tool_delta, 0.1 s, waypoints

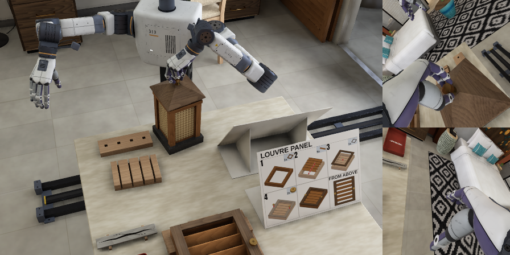R -492 993 1197, 0 100 0, -21 0 -98, 96, tips 15 -12 123, 21 106 124, 4 106 125, -13 107 122, -28 104 102. L -42 1036 1363, 0 100 1, 94 0 33, 17, tips 14 -31 124, 24 -62 125, 5 -63 126, -10 -43 56, -22 -42 51. Base. Camera 2125, 1 69 72, 100 -2 0

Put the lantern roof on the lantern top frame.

R499499500t500500500 L500500498500500500486t502473489i497515494m500516493r500501500l501501501 B500500500
